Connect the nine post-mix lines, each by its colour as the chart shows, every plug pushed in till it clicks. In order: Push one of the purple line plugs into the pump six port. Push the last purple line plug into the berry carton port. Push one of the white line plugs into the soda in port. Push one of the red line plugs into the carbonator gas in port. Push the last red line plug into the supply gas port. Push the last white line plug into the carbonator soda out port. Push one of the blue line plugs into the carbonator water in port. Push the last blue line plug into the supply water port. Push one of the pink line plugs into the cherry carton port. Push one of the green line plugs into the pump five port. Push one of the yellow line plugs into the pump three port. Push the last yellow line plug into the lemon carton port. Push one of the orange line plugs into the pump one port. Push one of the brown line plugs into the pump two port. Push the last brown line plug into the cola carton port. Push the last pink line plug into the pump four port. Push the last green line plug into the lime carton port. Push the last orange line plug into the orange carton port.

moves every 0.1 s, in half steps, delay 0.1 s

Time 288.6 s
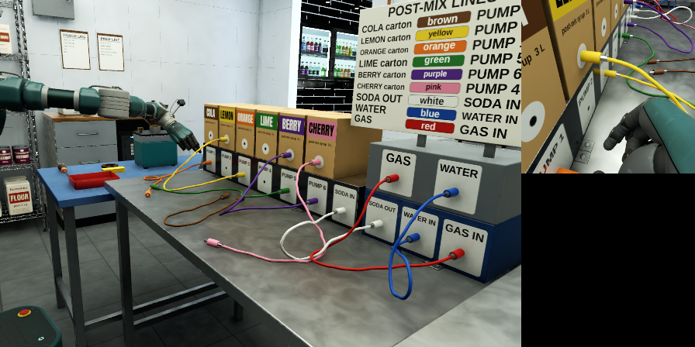C513 R435555630550580532555500416013t514528624i515570625m507543568r490542560l478540554e379508557

R512436411500490500500m500500502r500500502l500500502
R521454400502488500500t500499500m500500502
R527468396502488498500l501499502
R531482396500490498500i500499500m500500502r500499501
R535488397500490500500m500500502r500499501
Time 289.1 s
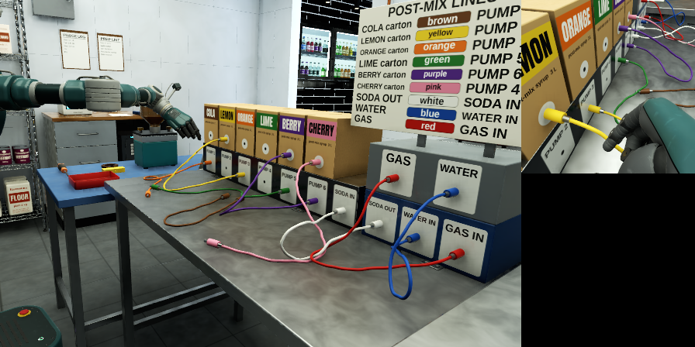C513 R439540607547579538563500422014t515526624i515568625m506543572r490541564l478539558e381502529

R537494395502490500500r500499501
R537498393502490498500r500500501
R537500395502490498500r500500501
R537498397502490498500
R537504397502490500500
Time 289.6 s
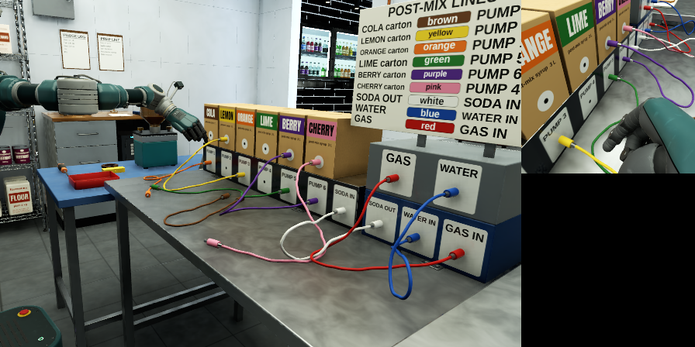C513 R449539579544578543570500428014t515526624i515568625m506543574r490540566l479539559e375502502

R537512397500490500500
R535530403500488498500
R534548411502488498500
R531570426502490498500
R526582442502490498500
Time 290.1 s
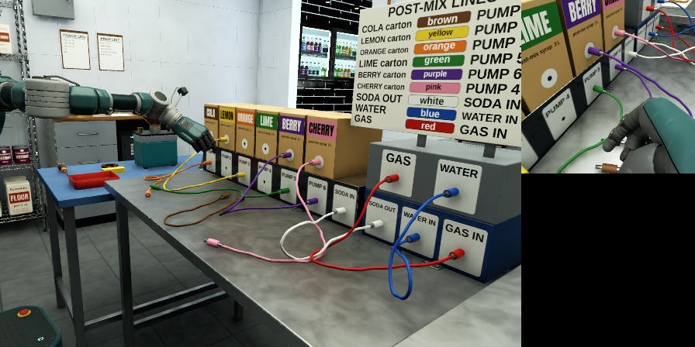C513 R459545554540578548577500436014t515526624i515568625m506543574r490540566l479539559e365503485

R519590459502492498500
R514584471502494500500
R509570481500496500500
R505548488500496498500
R500526494
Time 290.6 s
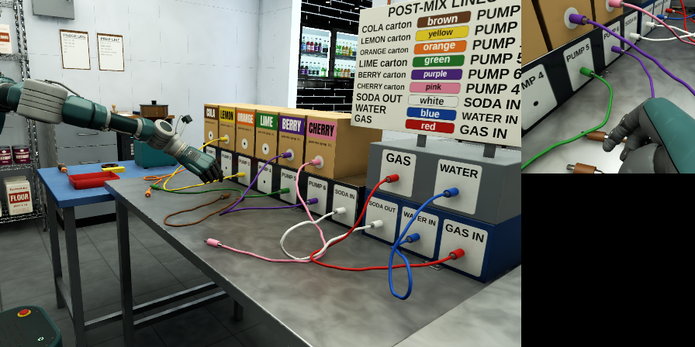C513 R465566543537577552581500441014t515526624i515568625m506543574r490540566l479539559e364505484

hold
R498498500
hold
R500500502
R511514513500496500500
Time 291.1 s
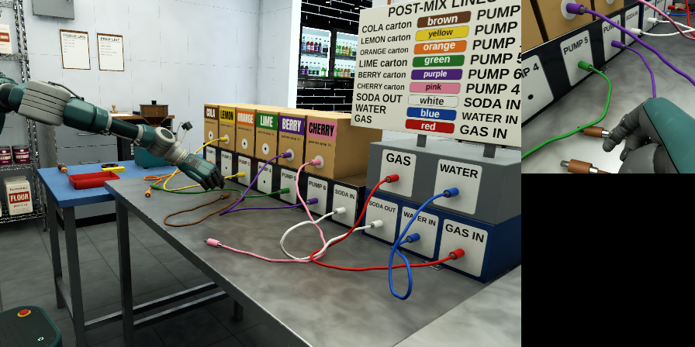C513 R466570543537577552582500442014t515526624i515568625m506543574r490540566l479539559e365506485

R522530523500494500500e527510538
R522540527500494500500e529510544
R515538521500496500500
R507530510
R500522502
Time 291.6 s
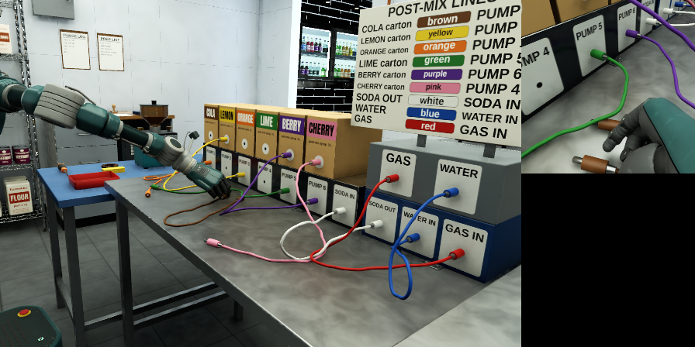C513 R471579548535577554584500446014t515526624i515568625m506543574r490540566l479539559e370508492

R496516500
R496514502
hold
hold
Rt499504500i500496500
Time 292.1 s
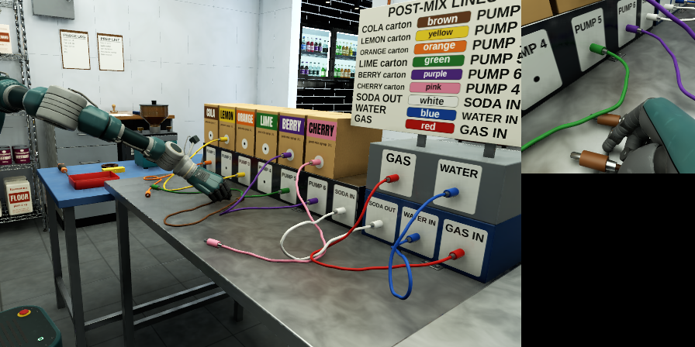C513 R471581548535576554584500446014t516526624i515568625m506543574r490540566l479539559e371510494

hold
Ri500496500
Rt499504500i500495500
R494508502i500495500
Rt499504500i500494500
Rt499504500i500493500
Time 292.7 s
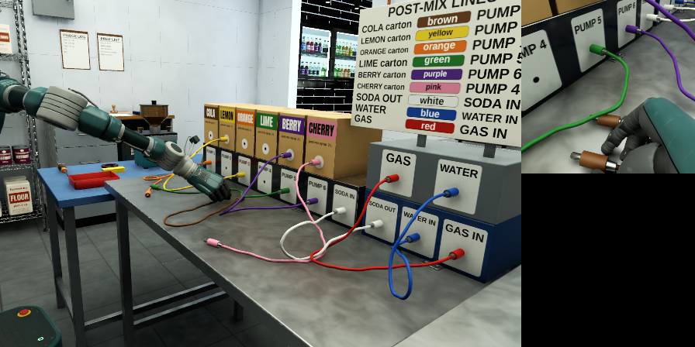C513 R471581548536576554584499445008t516531624i516564626m506543574r490540566l479539559e371510494

Rt499504500i500493499
Rt499501500i500496499
Rt500510497i502487496m500500499r500500499l500500499
Rt501519493i503479492m500500497r500500497l501500497
Rt502525490i505473488
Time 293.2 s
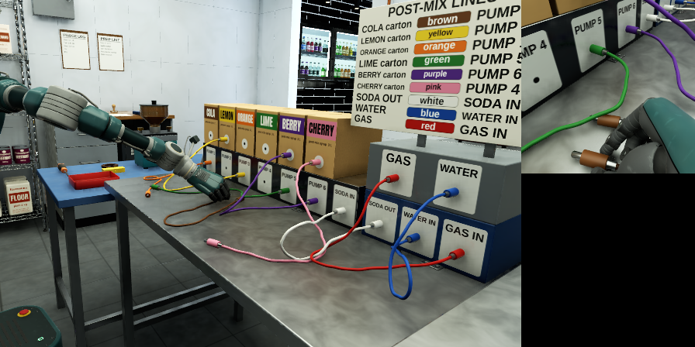C513 R471581548536576554584499445004t516533625i516561626m506543574r490540566l479539559e371510494

Rm500500497r500500497
Rt502525490i505473488m500500497r500500497l501500497
Rm500500497
Rm500500497r500500497
Rm500500497r500501497l500500498
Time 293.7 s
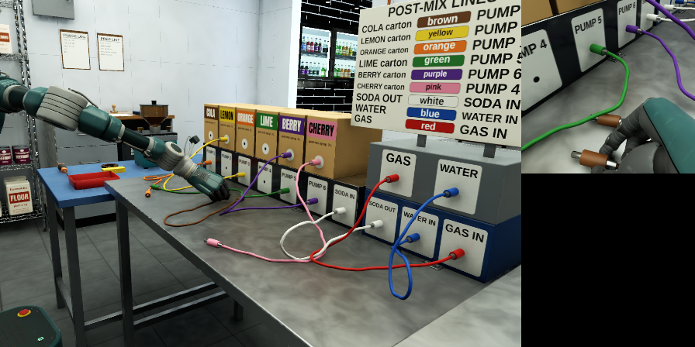C513 R471581548536576554584499445002t517534624i516559626m507543569r490540561l480539555e371510494

R496498502
R496484502m500500497r500501497l500501498
R496460502
R494430502t502518493i503480492m500500497r500501498
R490408507500504500500t501511497i501487496m500501498l500501499
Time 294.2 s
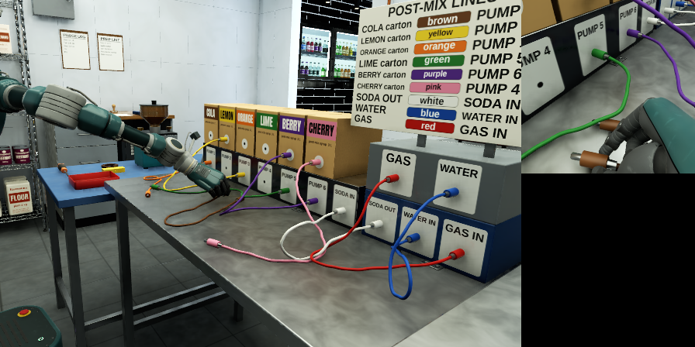C513 R471576548535577554584500446002t515534624i517559626m507544565r490541557l479540552e370509493

R485394515500506500500m500501498r499501499
R482390523500508500500t502513496i501486495m500501499r499501499
R480390529498510500500t502517494i502483494l500501500
R473400542498510502500t503520493i503481493r500501499
R462414561498512502500t503522492i504479492
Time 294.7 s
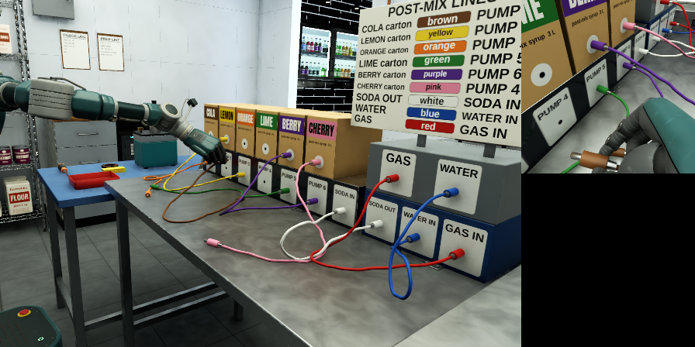C513 R467549553539577551580500440004t515533624i516559626m507545563r490542556l478541551e367504488

R451432578498512500500t503524491i504477490
R444452588498512500500t503526489i504474488
R442470596498512500500t504526489
R441484600498512502500t507525490
R439494600500512502500t509525490
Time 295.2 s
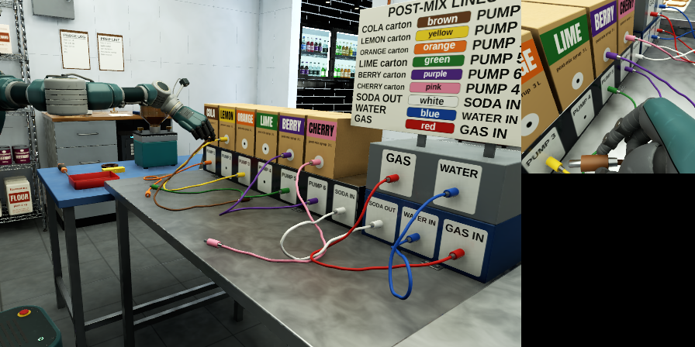C513 R455536574543578545573500431002t512535624i519559626m507545563r490543556l478541551e372502497

R439500600500510500500
R443510600498510500500t509523491i502478490
R449520600498510502500t507515495i500486495l500501499
R458540593498512502500t506513496i501489496
R472562584498512500500t502513496e515498597
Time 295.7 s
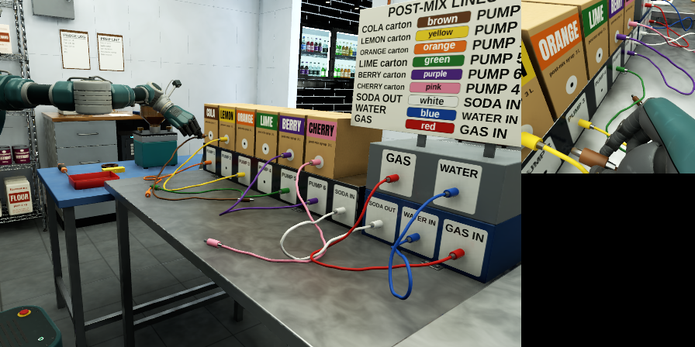C513 R441539600546579540566500425004t519533625i516559626m507545563r490543556l478542551e380503518

R489582571498510500500t500513496
R504588556500508500500t499514495i502486495l500500501
R514594535500508502500t499516494i502484494
R529582518500506500500t500519493i503481493
R542562499500504500500t501521492i504479492
